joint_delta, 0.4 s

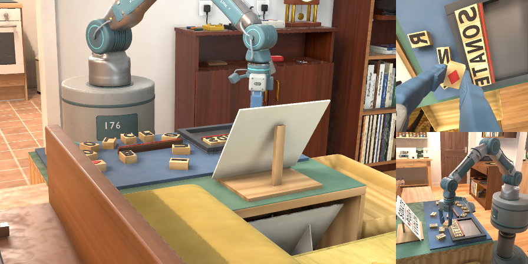R joints -31 46 81 -1 52 -33, 586 330 93, 1 -1 -100, -90 43 -1, 33. Torso joints 65. Base. Camera 2029 -358 515, -91 32 -28, 33 94 2

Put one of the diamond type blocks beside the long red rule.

R434436635503433999492 B500500500
